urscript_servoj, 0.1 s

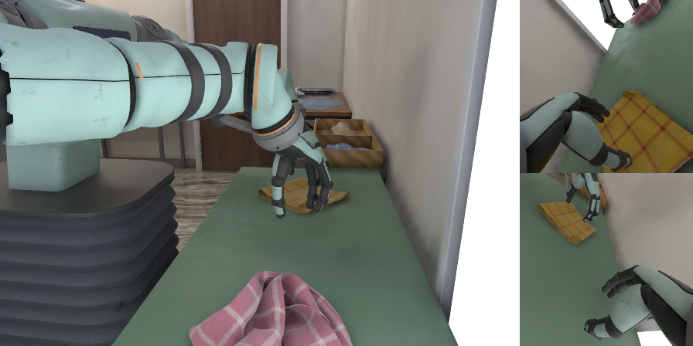R joints 64 68 -58 122 85 -67 43, 460 -146 89, -4 -4 -100, 70 71 -6, 46, tips 13 10 104, 18 69 105, 3 69 105. L joints 53 62 -53 123 72 -69 50, 456 133 52, 0 0 -100, -75 66 0, 60, tips 13 -3 104, 18 -75 105, 3 -75 105. Torso joints 224. Base. Camera 489 -668 297, -15 95 -29, 99 15 -1
servoj([1.1086, 1.1808, -1.0125, 2.1237, 1.4922, -1.1733, 0.7558]) # right
rq_move(110) # right
set_thumb([0.013, 0.010, 0.104]) # right
set_index([0.018, 0.069, 0.105]) # right
set_middle([0.003, 0.069, 0.105]) # right
servoj([0.9256, 1.0782, -0.9319, 2.1429, 1.2505, -1.1979, 0.8762]) # left
rq_move(66) # left
set_thumb([0.013, -0.003, 0.104]) # left
set_index([0.018, -0.075, 0.105]) # left
set_middle([0.003, -0.075, 0.105]) # left
set_torso([0.224])
set_base([0.000, 0.000, 0.0000])

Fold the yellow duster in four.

servoj([1.1085, 1.1813, -1.0123, 2.1245, 1.4922, -1.1731, 0.7560]) # right
set_thumb([0.013, 0.011, 0.104]) # right
set_index([0.018, 0.068, 0.105]) # right
servoj([0.9008, 1.0538, -0.9384, 2.1128, 1.2066, -1.1750, 0.8700]) # left
set_base([0.000, 0.000, 0.0001])
